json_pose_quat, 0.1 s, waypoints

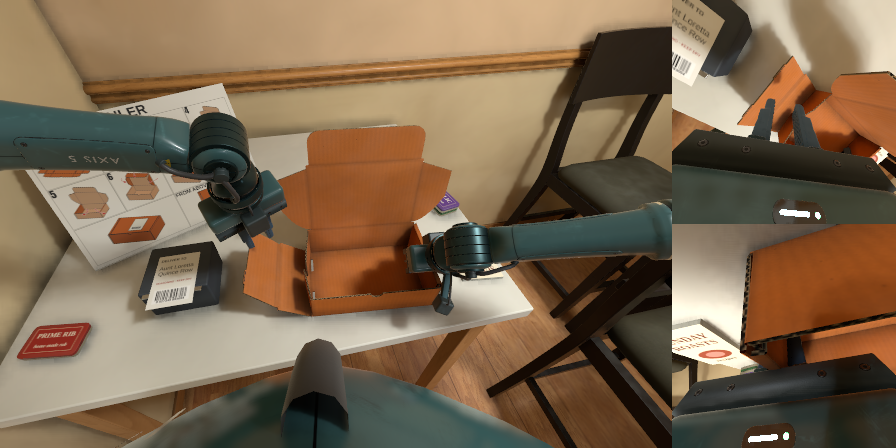R 473 -204 22, 51 3 -86, -5 100 0, 9. L 452 115 152, 25 2 -97, 52 -85 12, 26. Base. Head -3 46. Camera 109 -4 526, 70 -4 -71, -5 -100 0
{"right": {"position": [0.473, -0.204, 0.022], "rotation": [0.264, -0.023, 0.964, 0.009], "gripper": 0.009}, "left": {"position": [0.452, 0.115, 0.152], "rotation": [0.027, 0.953, 0.275, 0.123], "gripper": 0.026}, "base": [0.000, 0.000, 0.000], "head": [-0.051, 0.798]}

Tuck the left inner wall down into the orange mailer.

{"right": {"position": [0.476, -0.206, 0.016], "rotation": [0.277, -0.021, 0.961, 0.005], "gripper": 0.008}, "left": {"position": [0.453, 0.145, 0.152], "rotation": [0.012, 0.977, 0.165, 0.137], "gripper": 0.023}, "base": [0.001, 0.000, 0.000], "head": [-0.043, 0.799]}
